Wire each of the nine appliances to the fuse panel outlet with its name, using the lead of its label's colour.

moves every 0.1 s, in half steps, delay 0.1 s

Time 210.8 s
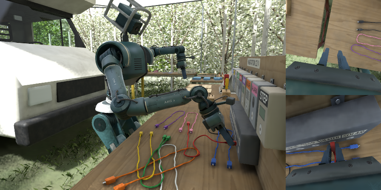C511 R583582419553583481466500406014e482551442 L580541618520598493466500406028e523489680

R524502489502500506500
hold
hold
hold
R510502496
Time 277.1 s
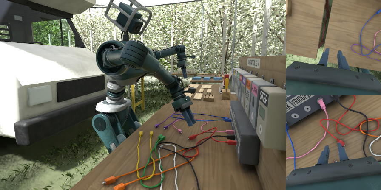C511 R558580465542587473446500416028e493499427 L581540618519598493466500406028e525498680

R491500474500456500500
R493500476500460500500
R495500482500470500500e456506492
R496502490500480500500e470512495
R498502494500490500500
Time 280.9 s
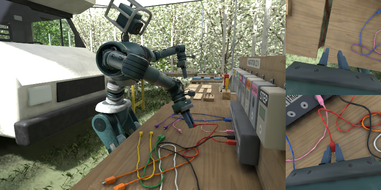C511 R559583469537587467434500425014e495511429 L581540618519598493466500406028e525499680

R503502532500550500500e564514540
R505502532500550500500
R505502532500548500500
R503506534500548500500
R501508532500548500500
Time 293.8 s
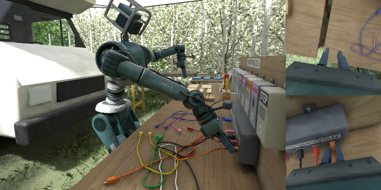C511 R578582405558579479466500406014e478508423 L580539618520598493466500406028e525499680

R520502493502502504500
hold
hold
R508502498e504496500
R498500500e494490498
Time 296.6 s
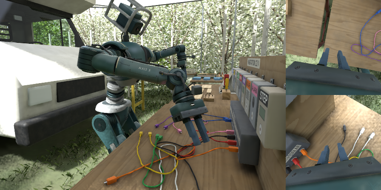C511 R544567384527584453413500450028e457503421 L581540618519598493466500406028e525499680

R436518408502552502500e516500497
R437522412502550502500e524504497
R443528420504548502500e534506499
R449536432504544500500e544510498
R468538457502532500500
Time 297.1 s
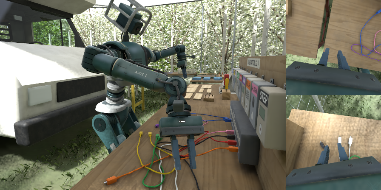C511 R527573359502586449400500497028e463503421 L581540618519598493466500406028e525499680

R485534483500522500500
R498522496
R500508500500502500500
hold
hold
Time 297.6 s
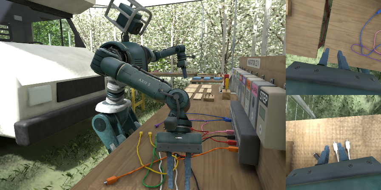C511 R523580354493587450401500515028e469506421 L581540618519598493466500406028e525499680

hold
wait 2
R496534502
R494568504
R496572502
R500552502
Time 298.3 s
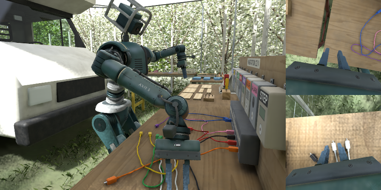C511 R522588354493587451401500515028e471508422 L581540618519598493466500406028e525499680

R498526502
hold
R500508500502502500472
hold
hold
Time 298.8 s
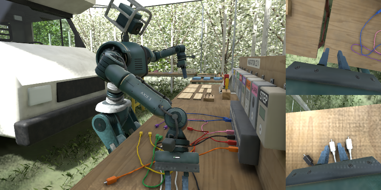C511 R521594354492587451401500516022e473511422 L580540618519598493466500406028e525499680

R506506500500498498500
hold
hold
hold
hold
R504482500500496500500
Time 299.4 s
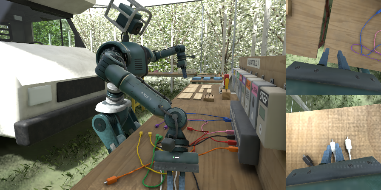C511 R521594354492586450401500515014e473511422 L580540618519598493466500406028e525499680

R506454502500492500500
R508422512500484500500
R517406529500474498500
R530414553500470500500
R541438574500470500500
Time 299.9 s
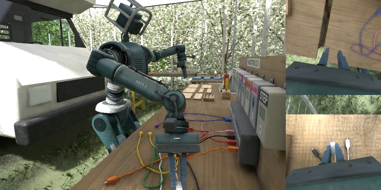C511 R524579357499587450400500503014e464505421 L581540618519598493466500406028e525499680

R548464590500470500500e476484501 Le500500498
R550480596500468500500
R552490600500470500500
R552496600502470500500
R552496600502470502500
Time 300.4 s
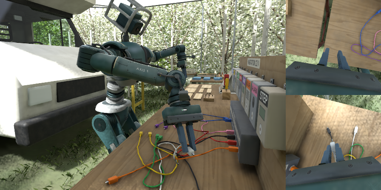C511 R536569381513586451403500474014e457502421 L581540618519598493466500406028e525499680

R552494602500470500500
R552494602500470500500
R550496600500470500500e534492501
R552494600502468500500e542488502
R552494602502468500500e546490502
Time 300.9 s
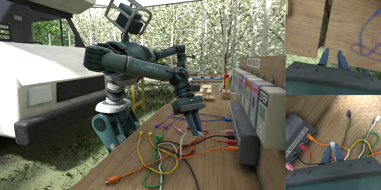C511 R550568409526586457415500448014e464501421 L581539618519598493466500406028e525499680

R550494602500470500500e550492504
R550494600500470500500
R550494600500470500500
R550494602502470500500
R552496602502470500500
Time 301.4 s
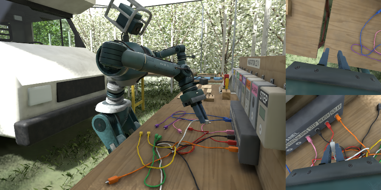C511 R564566437537586466433499425014e478499423 L581540618519598493466500406028e525499680

R554500598500470500500e573492523
R562514590500468498500e573498527
R569534573502470498500e571512531
R568556543502474500500
R561564514500480500500
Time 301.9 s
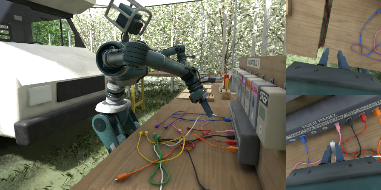C511 R580569462545587479457500410014e498500430 L580540618519598493466500406028e525499680

R544556496500488498500
R528540491
R512520492
hold
hold
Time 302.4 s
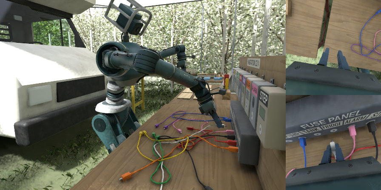C511 R590582463548586483467500406014e505506434 L581540618519598493466500406028e525500680

hold
hold
R506498494
R509496486
R513494483
R513494481
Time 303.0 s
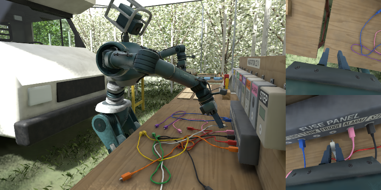C511 R591581462547586483466500406014e505506434 L581540618519598493466500406028e525500680

R515498485500500498500
R518502489
R518504493
R516504493e514496509
R514504493
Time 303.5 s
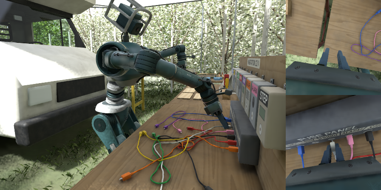C511 R595581458548586483466500406014e506507435 L581540618519598493466500406028e525500680

R514502493
R512502494
hold
hold
hold
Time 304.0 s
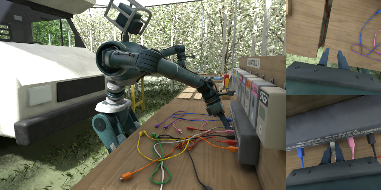C511 R597582458548586484467500406014e508506436 L580539618519598493466500406028e525499680

R508502496498502498500
R514502493498502494500
R520504493496500490500
R520504493496500488500
R522504491496500488500
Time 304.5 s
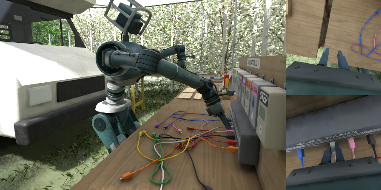C511 R597582458550585482466500406014e508507436 L580539618520598493466500406028e525499680

R522504491500500494500
R522502491502500500500
R522502491502500506500
R522502491502500508500
hold
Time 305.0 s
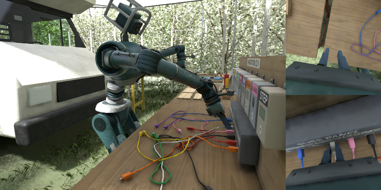C511 R597582458548586483466500406014e509507436 L580539618520598493466500406028e525499680

R522502491500500498500
hold
hold
R510502496
R498500500
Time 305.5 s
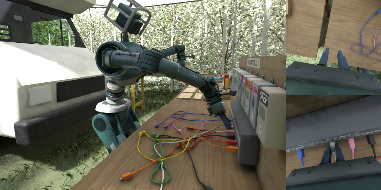C511 R598582457545588483466500406014e509506437 L580539618520598493466500406028e525499680

hold
R498500502
hold
hold
R498500500500500500514
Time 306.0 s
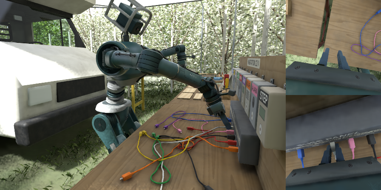C511 R598582457547587483466500406014e509507436 L581540618519598493466500406028e525499680

hold
R500500500
hold
hold
hold
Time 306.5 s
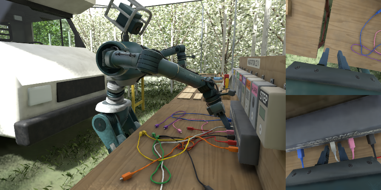C511 R597582458547587483466500406028e508507436 L581540618519598493466500406028e525499680

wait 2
R484480505
R466460511500502500500e479472483
R451438516500516500500
R437428514500534502500
R424434493500546500500
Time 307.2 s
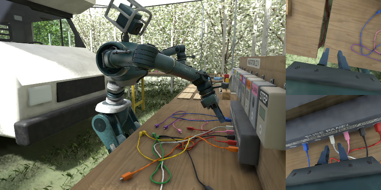C511 R589572460545587479458500409028e504502433 L581540618519598493466500406028e525499680

R413454467500550500500
R410478443500552502500e443486472
R409498429500552502500e441494474
R409508425500554502500e437504474
R409512423500554500500e435506479
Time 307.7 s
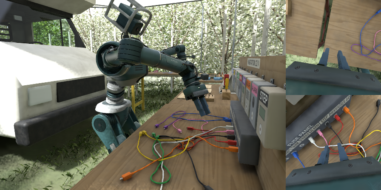C511 R566564448531587461422500438028e491497427 L581539618519598493466500406028e525499680

R411512423500552500500
R411510425500552502500
R411510425500552502500
R411512427500550502500
R411510427498552502500
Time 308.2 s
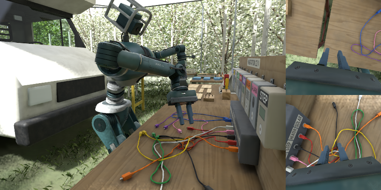C511 R541567427509587452402500483028e473500422 L581540618519598493466500406028e525499680

R411510429498552500500
R411510429500552500500
R411510427500552500500
R411510429500550502500
R411512431500550502500
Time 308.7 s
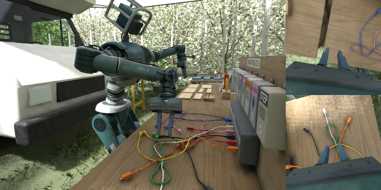C511 R517569407485587453405500531028e455503421 L581540618519598493466500406028e525499680

R413512431500552500500
R413514433500552500500
R420524439500548500500
R430532447498544502500
R457536468498534502500
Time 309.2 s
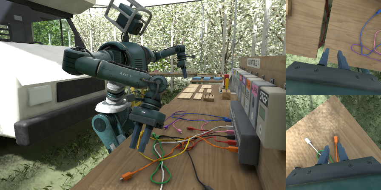C511 R494574389465587466430500571028e443504423 L581540618519598493466500406028e525499680

R481534487500522500500
R496522496500512500500
R500508500
hold
hold
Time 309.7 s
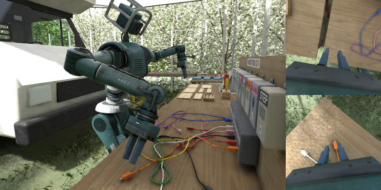C511 R490580386459587471441500581028e445505423 L581540618519598493466500406028e525499680

hold
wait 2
R494536502500496500500
R488568504
R488568504500496500500e518502493
R496552502e520500495
